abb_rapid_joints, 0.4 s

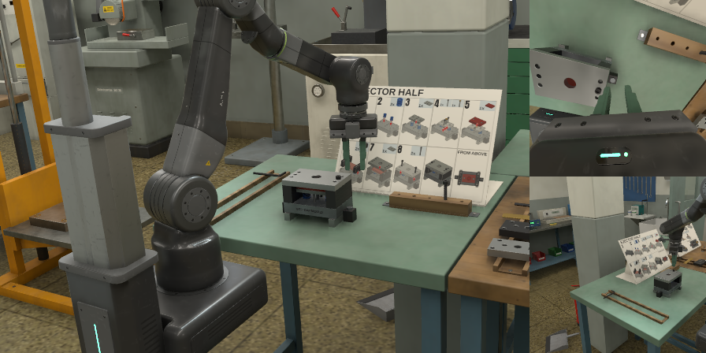R joints 16 29 88 0 63 142, 487 -190 140, -1 0 -100, 38 -93 0, 25. Torso joints 456. Base. Camera -932 -913 652, 78 54 -31, 55 -83 -8
MoveAbsJ [16.0,29.5,88.2,-0.1,62.7,141.8], vmax, fine, tool0;
g_MoveTo 24.9;
Set_torso [455.9];
Set_base [0.0,0.0,0.0];

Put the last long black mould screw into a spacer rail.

MoveAbsJ [22.5,38.4,73.9,0.3,68.7,95.7], vmax, fine, tool0;
g_MoveTo 27.9;
Set_base [0.1,0.1,0.0];
